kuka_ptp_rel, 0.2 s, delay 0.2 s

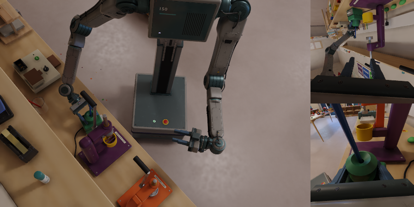R joints -19 40 75 127 -53 -111, 414 -435 100, 60 69 -39, 76 -65 1, 66. L joints 21 -2 72 -95 102 80, 556 21 287, -21 -97 -7, 95 -22 21, 40. Torso joints 898. Camera 1004 -159 1575, -43 5 -90, -3 100 7

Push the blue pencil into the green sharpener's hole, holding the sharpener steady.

R: PTP_REL {A1 0.03, A2 0.00, A3 -0.06, A4 0.01, A5 -0.04, A6 -0.01}
R: GRIP(95.5)
